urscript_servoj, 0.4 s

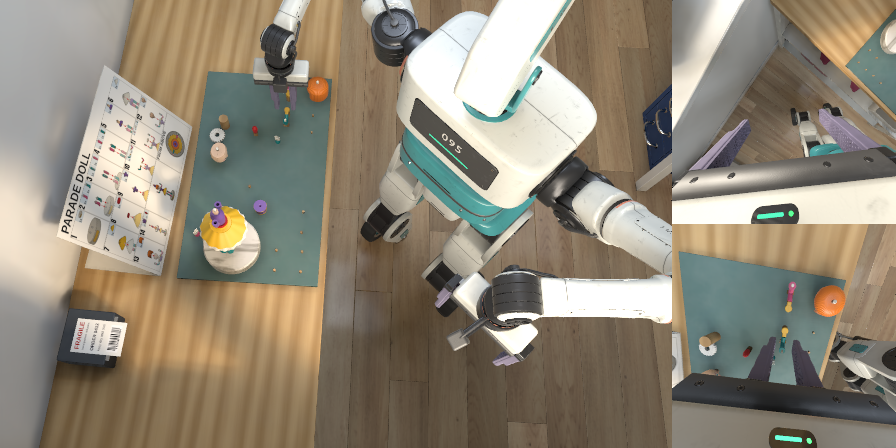R joints 78 119 -107 135 -106 67 155, 184 -454 92, 0 0 -100, -69 72 0, 31. L joints -18 133 41 113 -46 88 -136, 357 258 404, 0 0 -100, 0 -100 0, 128. Torso joints 389. Base. Camera 663 206 1436, -24 -23 -94, -73 69 2
servoj([1.3616, 2.0695, -1.8673, 2.3490, -1.8473, 1.1667, 2.7033]) # right
rq_move(194) # right
servoj([-0.3103, 2.3269, 0.7227, 1.9647, -0.8065, 1.5313, -2.3682]) # left
rq_move(0) # left
set_torso([0.389])
set_base([0.000, 0.000, 0.0000])

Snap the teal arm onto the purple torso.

servoj([1.3449, 2.0857, -1.9030, 2.3375, -1.8744, 1.1215, 2.6964]) # right
